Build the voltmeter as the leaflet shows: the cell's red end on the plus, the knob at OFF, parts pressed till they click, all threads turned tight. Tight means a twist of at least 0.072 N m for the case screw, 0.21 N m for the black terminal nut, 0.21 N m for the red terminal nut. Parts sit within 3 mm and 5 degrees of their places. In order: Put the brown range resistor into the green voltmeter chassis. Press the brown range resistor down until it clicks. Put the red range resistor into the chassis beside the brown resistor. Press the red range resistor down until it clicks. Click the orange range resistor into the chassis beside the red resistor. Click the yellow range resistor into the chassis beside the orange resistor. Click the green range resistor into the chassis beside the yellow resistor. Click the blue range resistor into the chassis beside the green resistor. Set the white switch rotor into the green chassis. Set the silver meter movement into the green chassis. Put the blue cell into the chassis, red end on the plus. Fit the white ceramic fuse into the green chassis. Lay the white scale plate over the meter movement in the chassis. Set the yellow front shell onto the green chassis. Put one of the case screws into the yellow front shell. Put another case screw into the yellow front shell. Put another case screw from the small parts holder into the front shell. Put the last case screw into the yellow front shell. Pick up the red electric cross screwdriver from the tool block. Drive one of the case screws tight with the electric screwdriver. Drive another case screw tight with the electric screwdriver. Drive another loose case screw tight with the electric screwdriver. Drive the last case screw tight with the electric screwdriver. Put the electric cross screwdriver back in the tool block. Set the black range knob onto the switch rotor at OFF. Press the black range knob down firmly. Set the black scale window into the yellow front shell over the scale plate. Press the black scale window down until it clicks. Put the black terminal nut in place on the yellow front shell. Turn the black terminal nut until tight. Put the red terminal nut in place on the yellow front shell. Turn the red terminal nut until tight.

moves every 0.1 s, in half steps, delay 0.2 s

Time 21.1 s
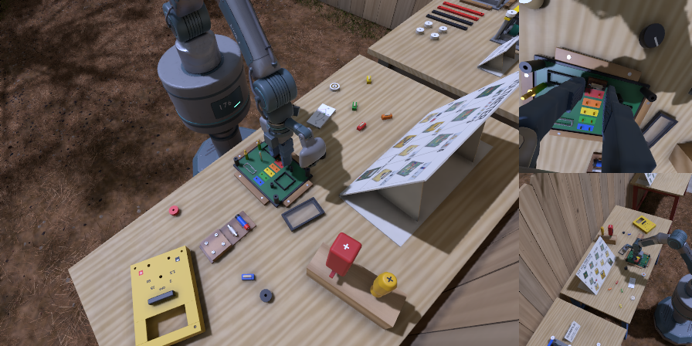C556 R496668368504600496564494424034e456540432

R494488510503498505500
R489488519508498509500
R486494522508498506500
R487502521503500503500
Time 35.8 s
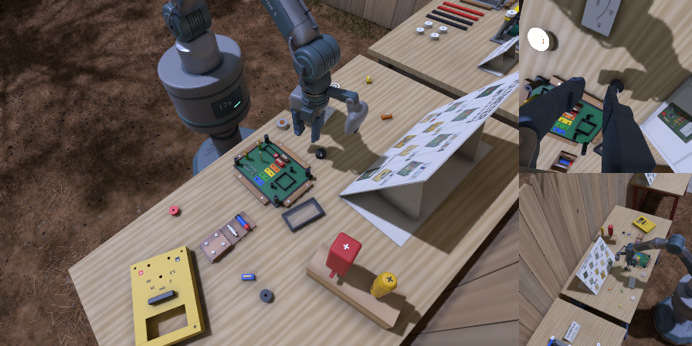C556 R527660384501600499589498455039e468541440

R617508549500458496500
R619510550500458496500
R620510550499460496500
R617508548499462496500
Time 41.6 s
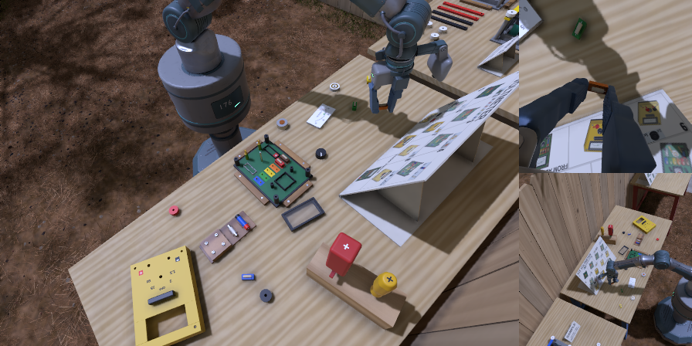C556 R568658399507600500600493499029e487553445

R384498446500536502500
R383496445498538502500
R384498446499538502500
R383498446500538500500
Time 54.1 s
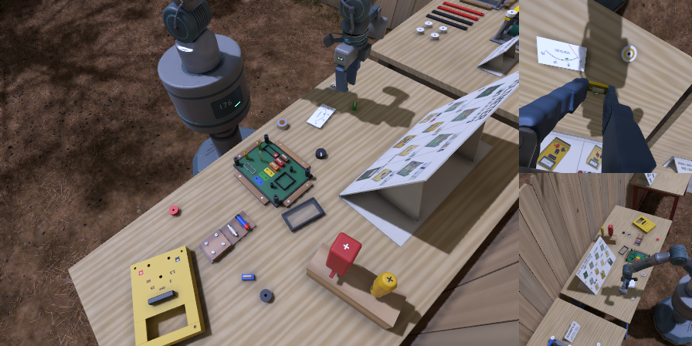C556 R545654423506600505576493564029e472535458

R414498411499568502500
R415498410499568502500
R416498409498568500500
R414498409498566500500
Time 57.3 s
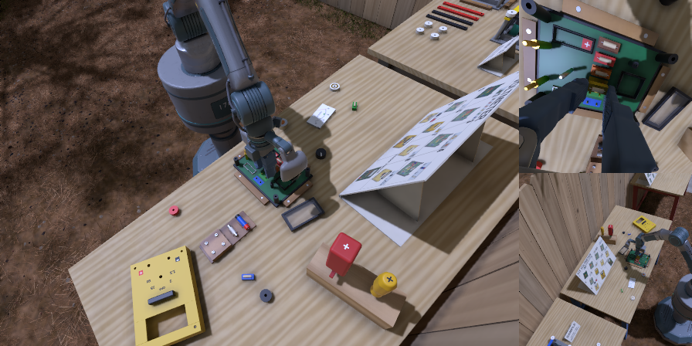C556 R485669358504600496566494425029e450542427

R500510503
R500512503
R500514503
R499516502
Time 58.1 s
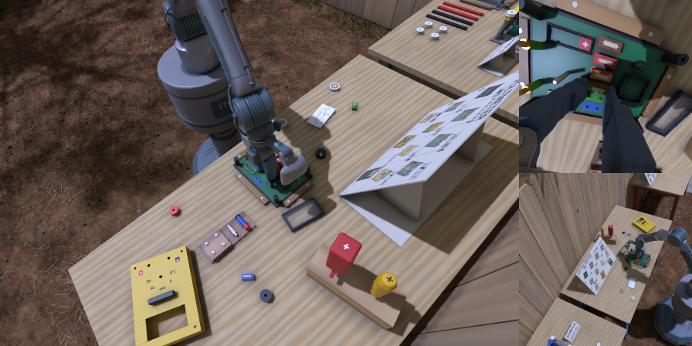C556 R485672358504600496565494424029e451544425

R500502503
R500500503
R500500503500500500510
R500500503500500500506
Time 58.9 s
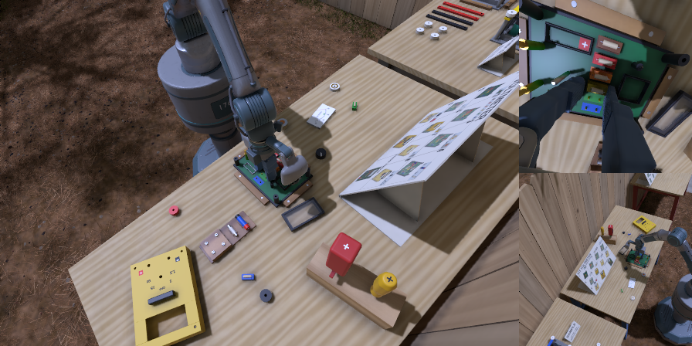C556 R485672358504600496565494424035e451544425

R499496502
hold
R497494503
hold
R499496502
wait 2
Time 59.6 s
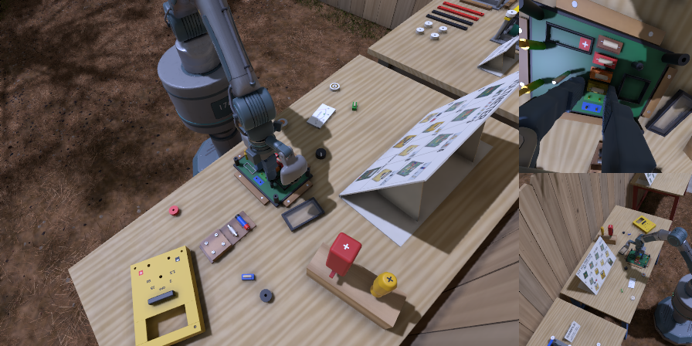C556 R485672358504600496565494424035e451544425

R499496502
R500492500
R500486500
R502476501
R502458501
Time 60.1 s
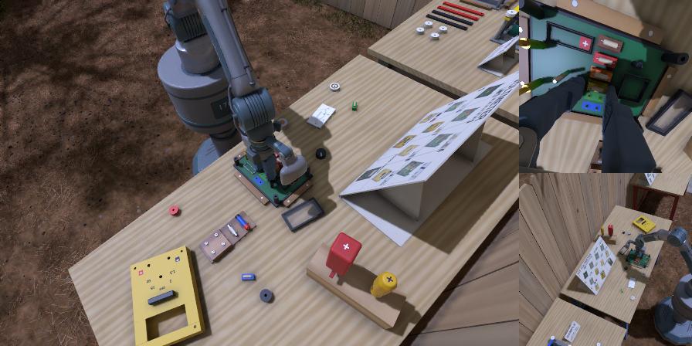C556 R485670358504600496565494424035e451543425

R505444507500496500500
R529448530500480500500
R562462557500460500500
R584484577500442500500
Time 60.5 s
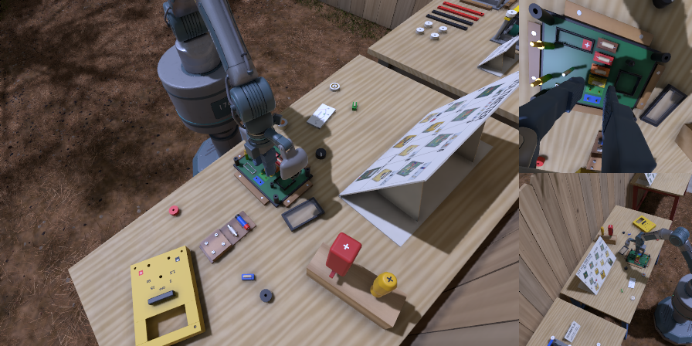C556 R486662358504600496567494426035e450539431

R592500587500428500500
R594506589500420500500
R593508591500414500506
R594508590500410500500
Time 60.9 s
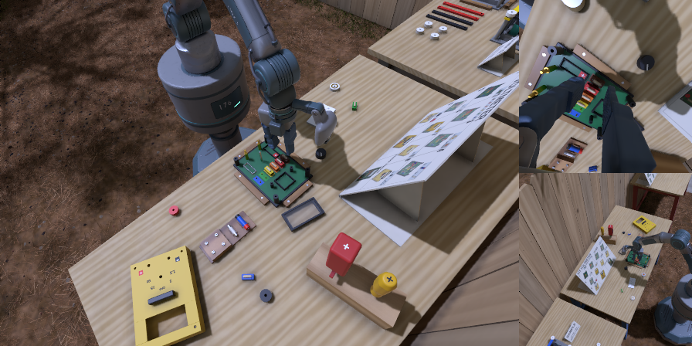C556 R504659375505600498594494465035e458536439

R595508590502408500500
R594508590502410500500
R594508589500410498500
R594508589501412498500
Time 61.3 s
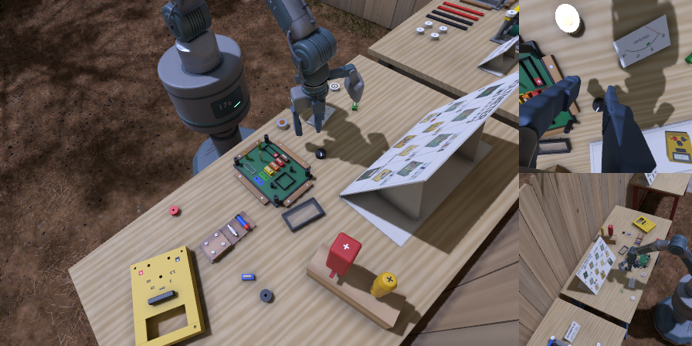C556 R527662397504600502592495540041e468538446

R593508588503416499500
R592508586501424499500
R586510580502434499500
R565514564502450499500
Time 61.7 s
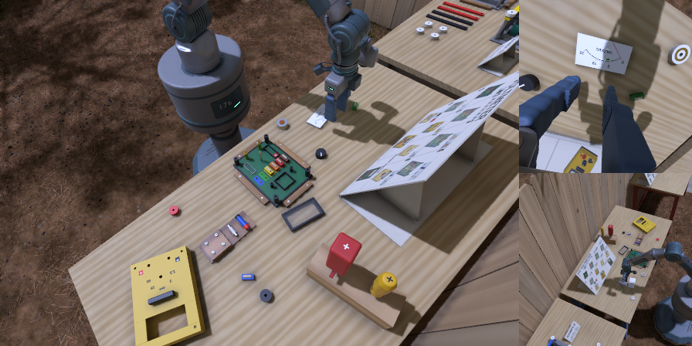C556 R548664416502600504550495587041e480543453

R542516543502470499500
R519508519501486497500
R504502505
hold
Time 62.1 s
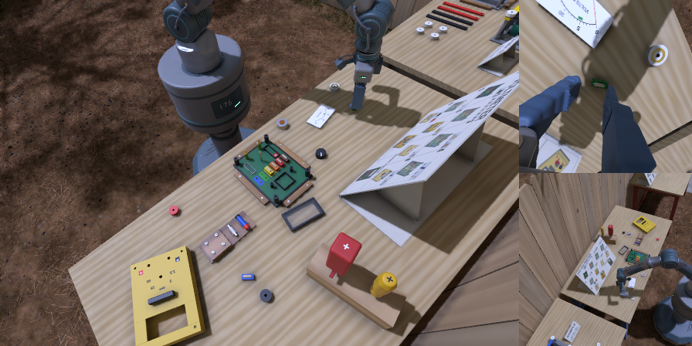C556 R558667426501600505526495596041e487547456

hold
hold
hold
hold
R498498499
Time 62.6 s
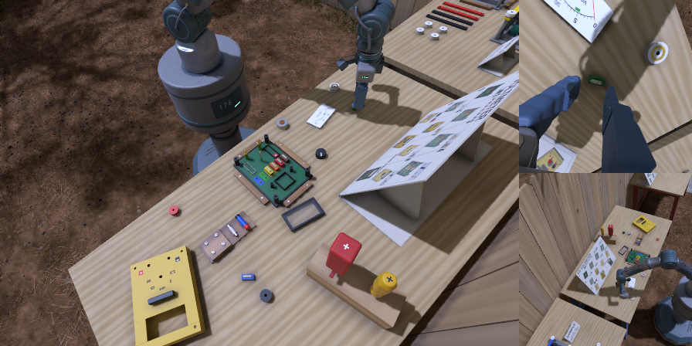C556 R559667426502600506525494597041e487547456

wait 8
R494508502500496500500
R494518500500494500500
R496518499
R496512501
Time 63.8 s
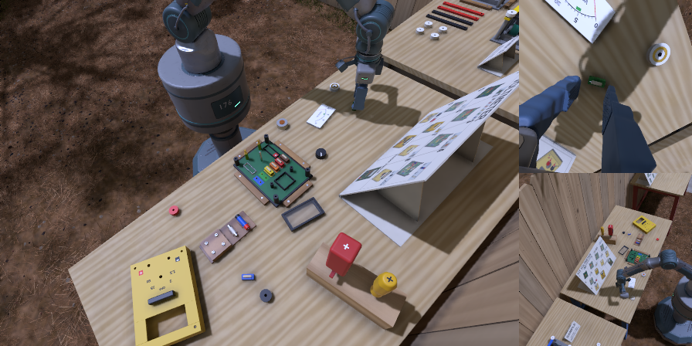C556 R558670426501600506523494597041e488548456

R496514501
R496518501
R498512500
hold
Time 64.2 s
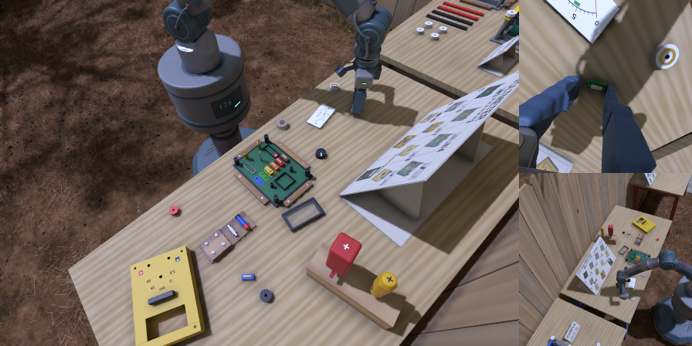C556 R558674426501600506523494597041e489550455

hold
R496496501500500500477
hold
hold
hold
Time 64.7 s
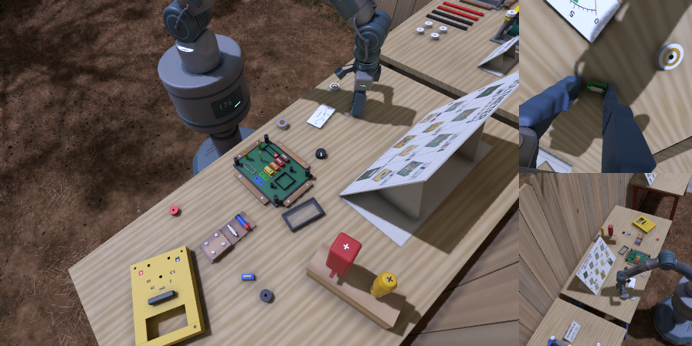C556 R558674426501600506523494597039e490550455

hold
hold
R498472500
R495444497500502500500
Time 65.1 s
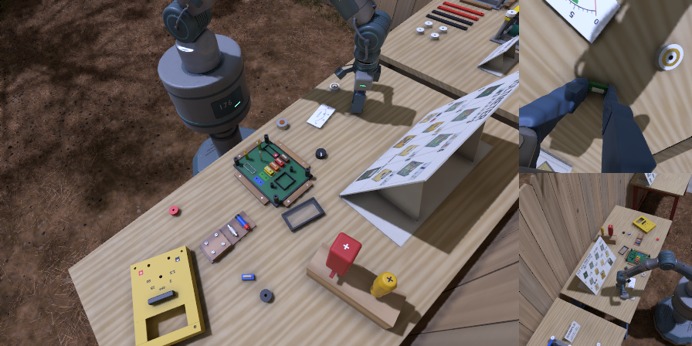C556 R558674426501600506523494597029e489550455

R475426479500514498500
R450426456500530500500
R427448433502548499500
R412480421500564500500
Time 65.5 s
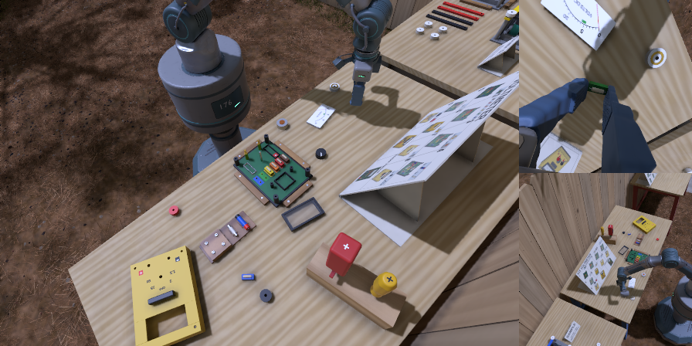C556 R553660421503600505534494594029e481543455

R405496415500574500500
R404498413500578500500
R403498413500582500500
R403498413499586502500
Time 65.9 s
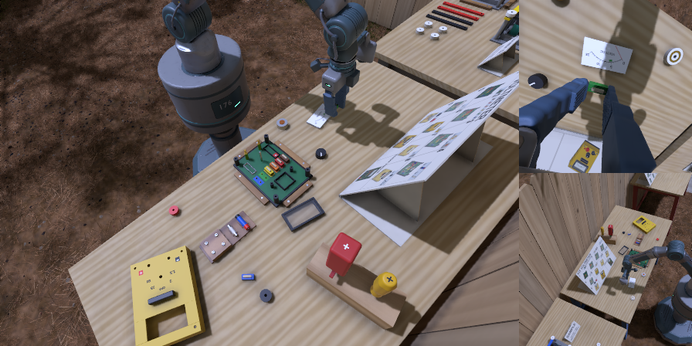C556 R533658403506600504577493563029e469537449

R404496414499586502500
R404498415499586502500
R403498414500586502500
R404498413498584502500
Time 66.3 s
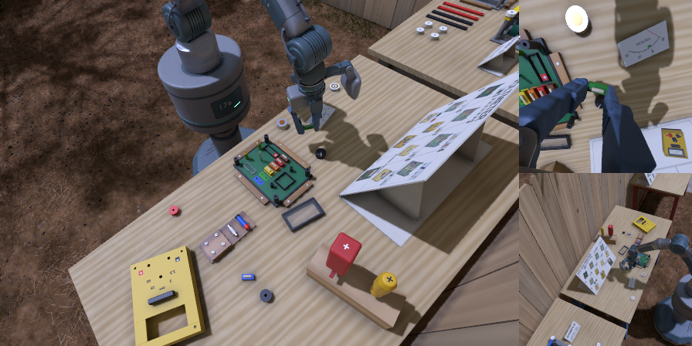C556 R510658382507600501600493494029e459536442

R405498414498580500500
R405502416498574501500
R408512420498566501500
R421526428498554501500
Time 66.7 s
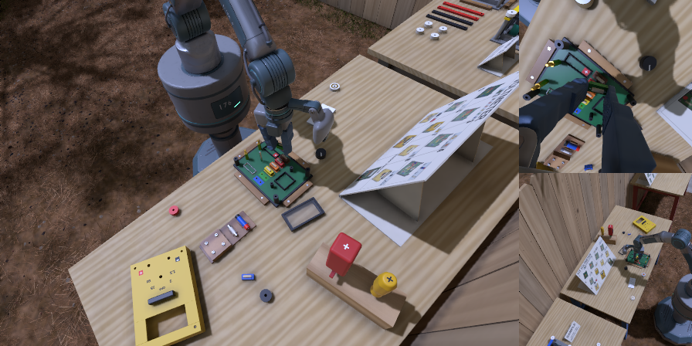C556 R492658365506600497583493445029e451537434

R450542453498532501500
R480548481499512501500
R497530497
R500508503499500502500
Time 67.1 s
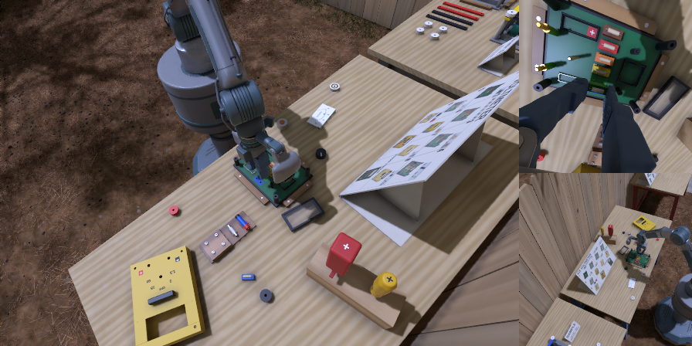C556 R480668354505600496565494425029e448542425

hold
R500498503
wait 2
R502498504
hold
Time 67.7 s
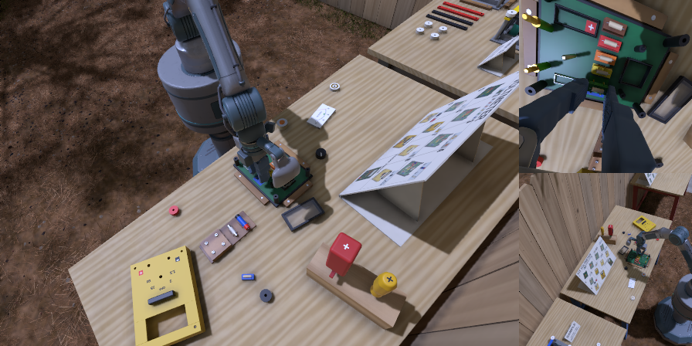C556 R480668354504600496565494425029e448543425

R502498504
hold
hold
hold
hold
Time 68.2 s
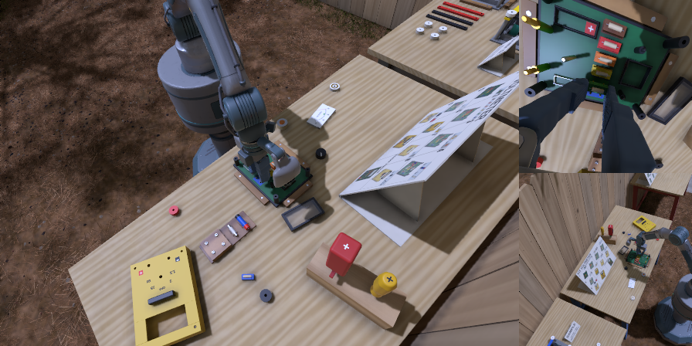C556 R481668354504600496565494425029e448543425

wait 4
R500500503
R503504503497502500500
R503506503
R500508503499500502500
R499512502
R499514502
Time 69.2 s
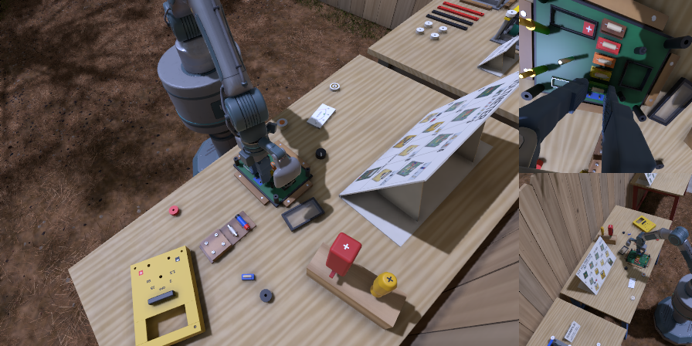C556 R481670355504600495565494424029e449543425

R500514503
R500518503
R500520503
hold
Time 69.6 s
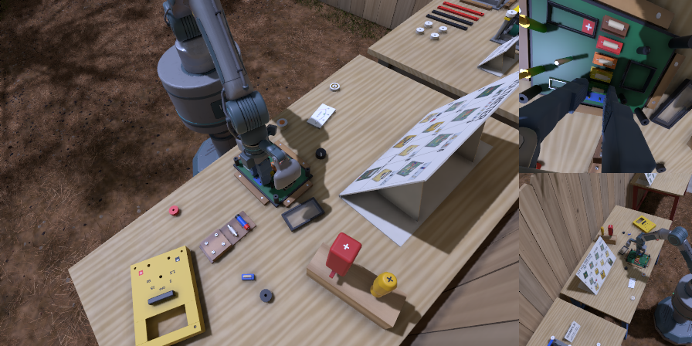C556 R481672355503600495565494424029e449544423

hold
R499508502
R499500502
hold
R500498503498500499510
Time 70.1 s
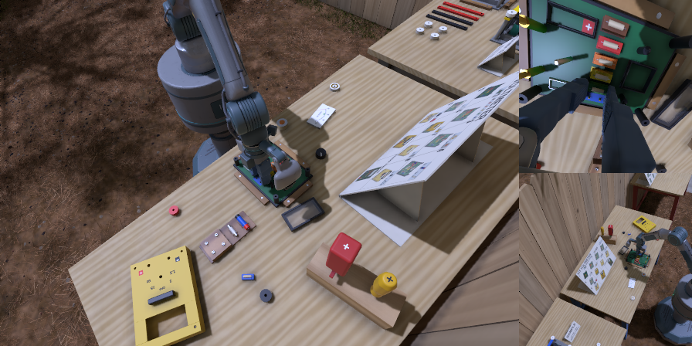C556 R481672354503600495565494424029e449545424

R500498503500500500506
hold
R498502506
hold
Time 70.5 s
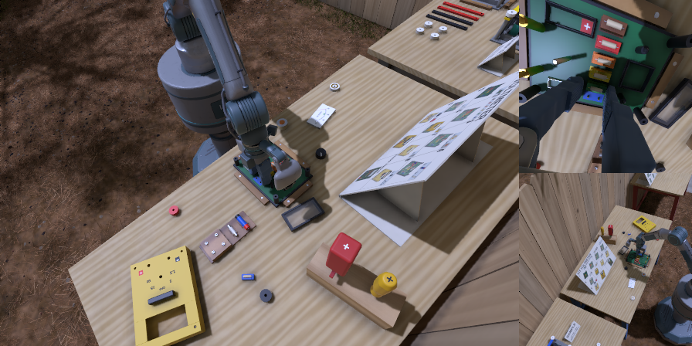C556 R481671354503600495565494424038e449544424

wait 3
R502498501
R502496501
R500488500
R500476500
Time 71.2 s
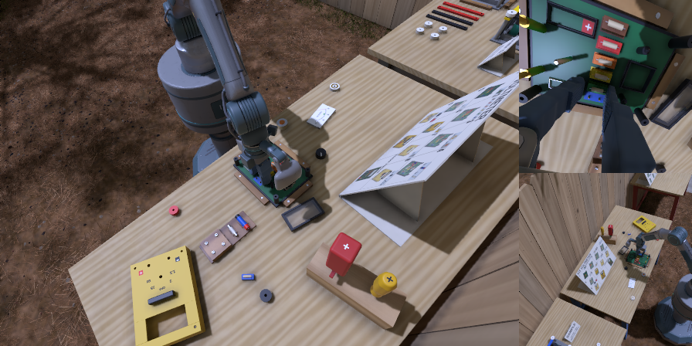C556 R481671354503600495565494424035e449544424

R503464503498498499500
R512458502498492499500
R540462503500468500500
R568470502501444501506
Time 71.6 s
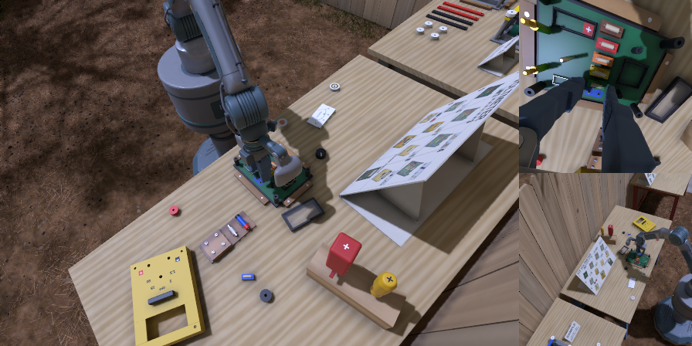C556 R483664354504600495569493428035e448542426

R582478503501428501500
R581482503500422500500
R579484504500422500500
R577486503500426500500
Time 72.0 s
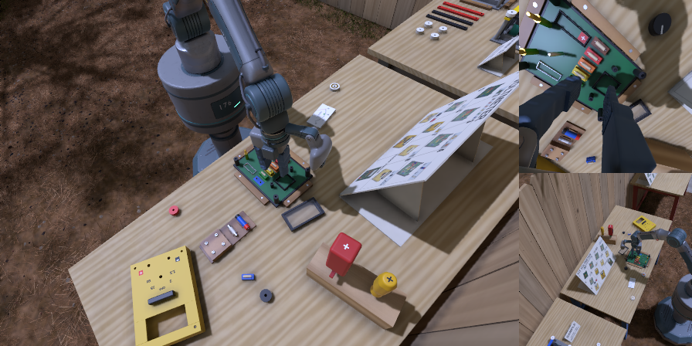C556 R498660354505600498595494468041e455545426

R565488502500442498500
R548490502500460498500
R524492501500480498500
hold
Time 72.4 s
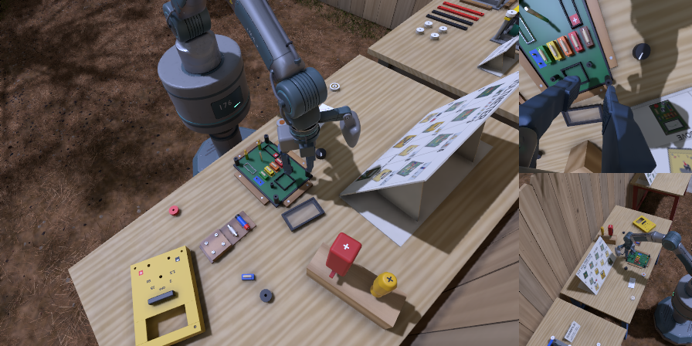C556 R513658354506600500599494513041e462549425

R500498502
hold
hold
B501494500
B504485500
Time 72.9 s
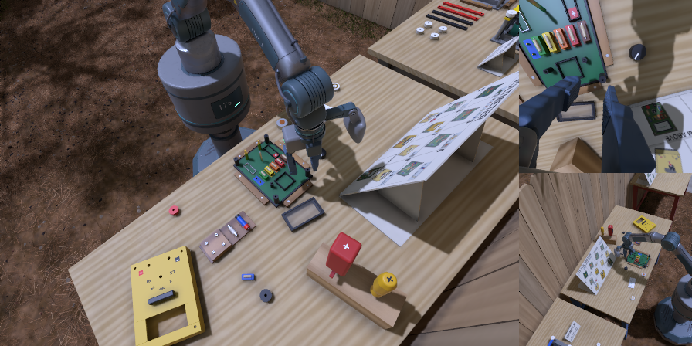C556 R514658354506600501599494515041e462550425

R496498499500500500500 B506474500
B509464500
B511455500
B512448499
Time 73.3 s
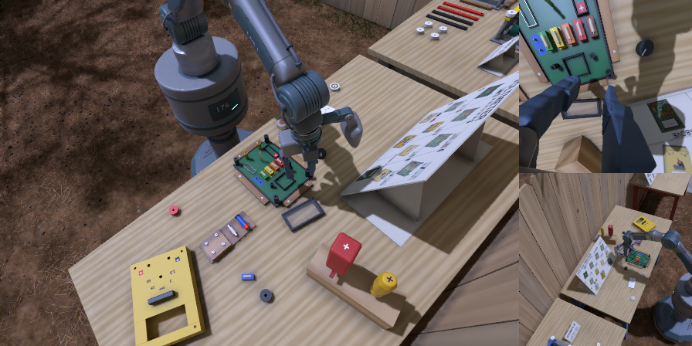C556 R509658348506600500599494515041e456550416

B513442499
B515438500
B516436500
B515436500
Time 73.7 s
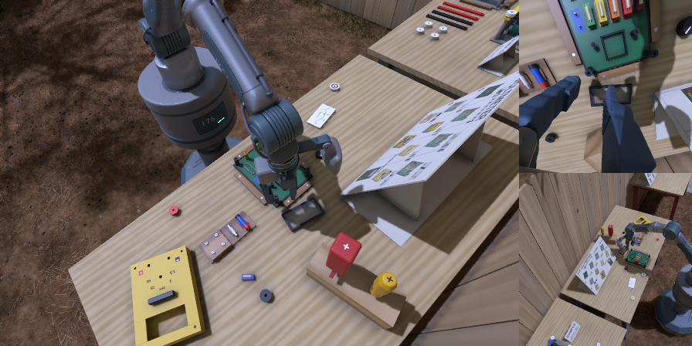C556 R491658326506600500599494515041e440550396

B514437499
B514441499
B513447500
B511454500
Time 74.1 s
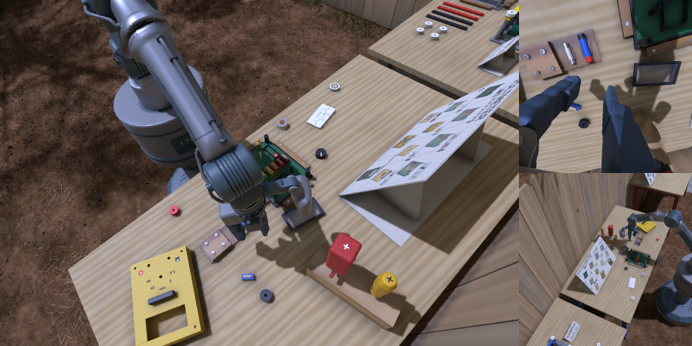C556 R474658303506600501599494515041e423550374

B509462500
B507471500
B504482500
hold
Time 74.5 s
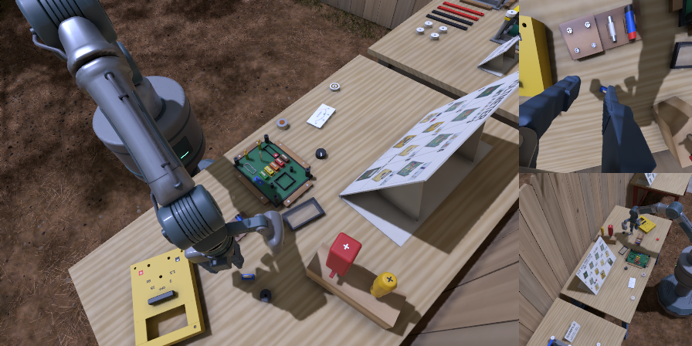C556 R464658291506600501599494515041e412550360

hold
hold
hold
hold
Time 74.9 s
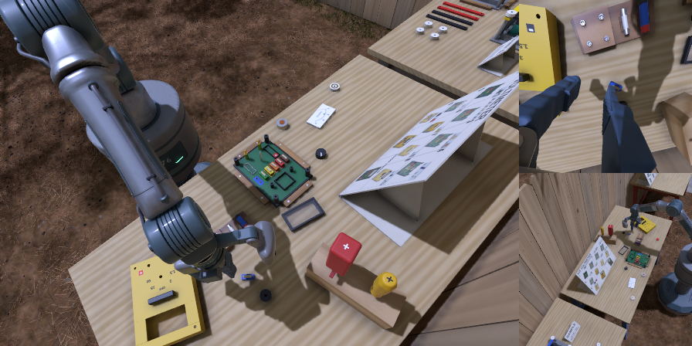C556 R462658289506600501599494515041e411550359

hold
hold
R516506502
R532516501
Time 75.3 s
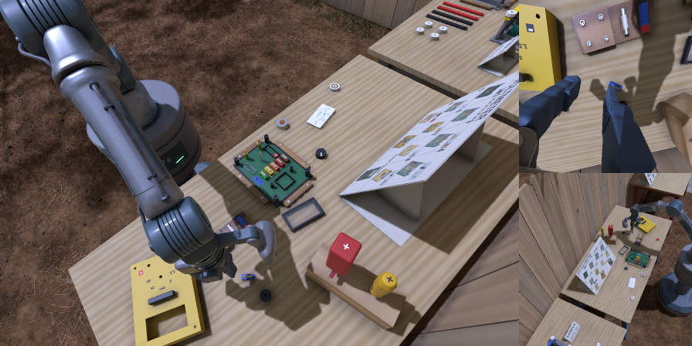C556 R462658288506600501599494515041e411550359

R548526501
R555528500
R546528501
R528526500
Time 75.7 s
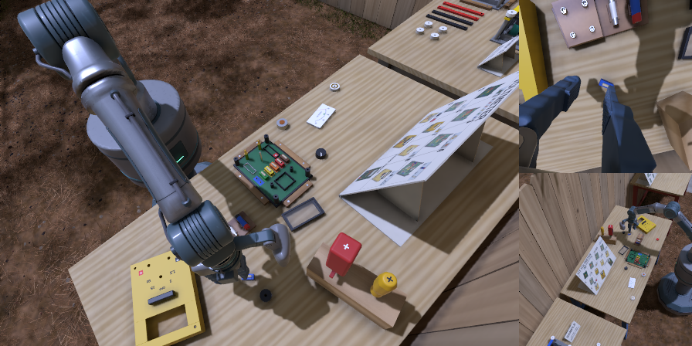C556 R473664288506600501599494515041e417556357

R514514502
hold
hold
hold
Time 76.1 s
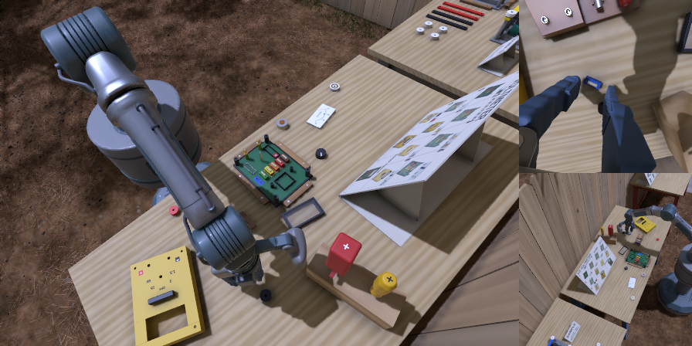C556 R476667288506600501599494515041e420560356

hold
hold
R496498499
hold
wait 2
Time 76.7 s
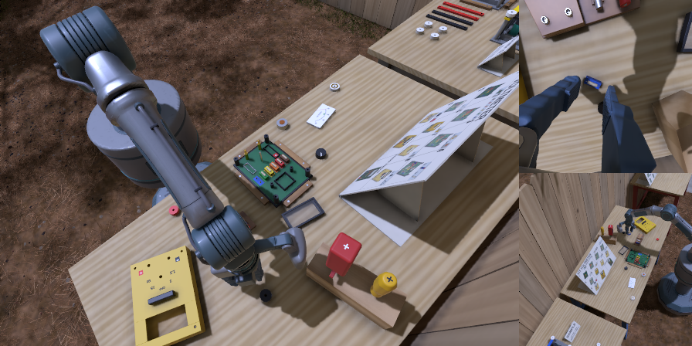C556 R475667288506600501599494515041e420560356

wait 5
R493510495500516500500
R487520490500530500500
R491520493500522500500
R496512498500508500500
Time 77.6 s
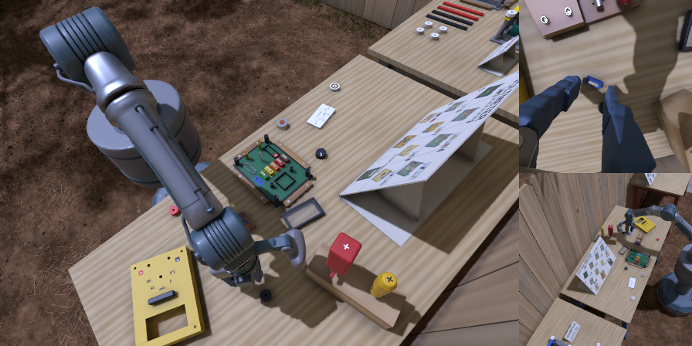C556 R474670287506600500600494503041e420561355

R498512502
R500516502500500500477
R500512502
hold
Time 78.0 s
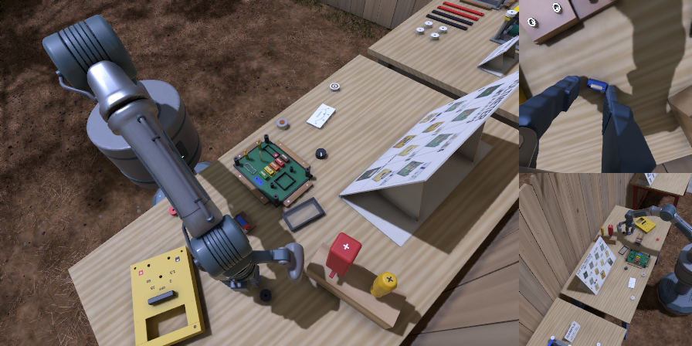C556 R474673286506600500600494500041e420563353

hold
hold
hold
R498474504
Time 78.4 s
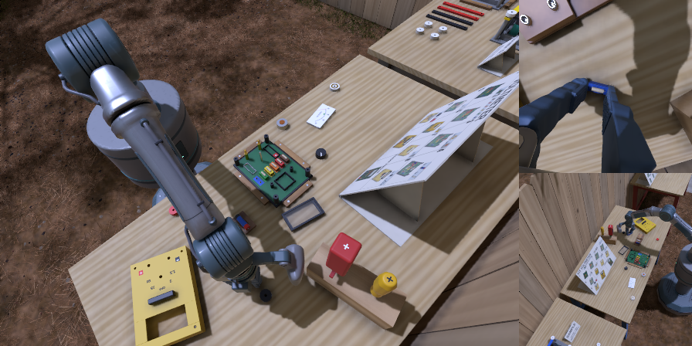C556 R474674286506600500600494500029e420563353

R500454512500504498500
R500450548500514498500
R503462584500526500500
R506476608500536502500
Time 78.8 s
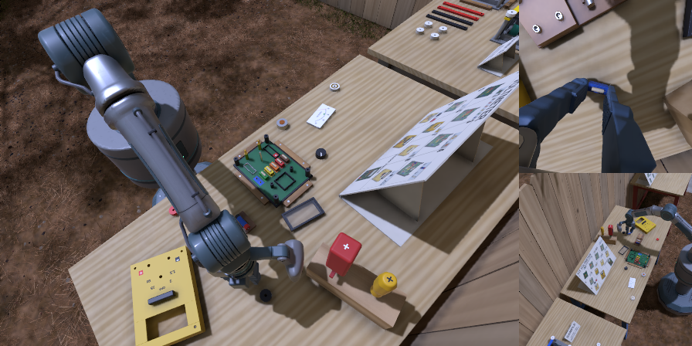C556 R474667290507600500600493495029e419557358

R505490616502544502500
R504498617502548500500
R503496618502548499500
R502496620502548499500
